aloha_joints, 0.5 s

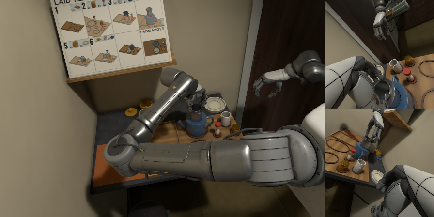R joints 34 56 -42 127 60 -54 7, 565 -142 1007, 9 15 -99, 52 84 17, 40, tips 14 23 134, 25 79 135, 6 79 135, -11 79 131. L joints 41 63 -38 122 82 -65 -8, 568 205 1046, 0 0 -100, -39 92 0, 52, tips 13 -16 134, 26 -81 136, 7 -87 135, -11 -47 60. Torso joints 814. Base. Camera -147 487 1744, 73 -13 -67, -27 -96 -11
[0.719, 1.092, -0.656, 2.137, 1.435, -1.139, -0.141, 0.50, 0.013, -0.016, 0.134, 0.026, -0.081, 0.136, 0.007, -0.087, 0.135, -0.011, -0.047, 0.060, 0.588, 0.974, -0.727, 2.208, 1.053, -0.945, 0.127, 0.38, 0.014, 0.023, 0.134, 0.025, 0.079, 0.135, 0.006, 0.079, 0.135, -0.011, 0.079, 0.131, 0.814, 0.000, 0.000, 0.000]

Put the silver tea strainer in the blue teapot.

[0.712, 1.090, -0.660, 2.137, 1.426, -1.134, -0.143, 0.36, 0.014, -0.033, 0.131, 0.025, -0.070, 0.134, 0.007, -0.079, 0.133, -0.011, -0.046, 0.061, 0.588, 0.974, -0.727, 2.208, 1.053, -0.945, 0.127, 0.39, 0.014, 0.022, 0.134, 0.025, 0.079, 0.135, 0.006, 0.078, 0.135, -0.011, 0.080, 0.131, 0.814, 0.000, 0.000, 0.000]
